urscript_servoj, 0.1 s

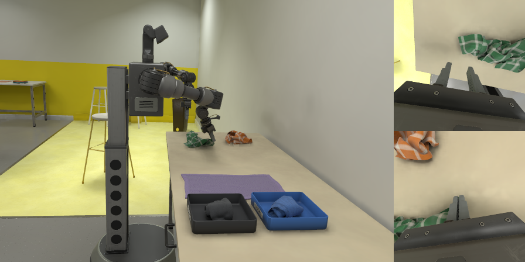R joints 75 -19 -99 76 -74 -39 -10, 478 166 877, 43 16 -89, 23 -97 -6, 2. L joints 115 77 -124 134 -80 -2 -35, 331 453 970, 0 0 -100, 0 -100 0, 38. Torso joints 782. Base. Camera 56 -1819 1385, 15 96 -22, 99 -14 5
servoj([1.3114, -0.3317, -1.7320, 1.3336, -1.2947, -0.6824, -0.1816]) # right
rq_move(251) # right
servoj([2.0130, 1.3450, -2.1621, 2.3314, -1.3896, -0.0433, -0.6145]) # left
rq_move(168) # left
set_torso([0.782])
set_base([0.000, 0.000, 0.0000])

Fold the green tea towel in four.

servoj([1.3456, -0.3281, -1.7281, 1.3151, -1.3544, -0.5792, -0.0753]) # right
rq_move(255) # right
servoj([1.9729, 1.2913, -2.1664, 2.3767, -1.3484, -0.0764, -0.5250]) # left
set_torso([0.781])
set_base([0.000, 0.000, 0.0002])
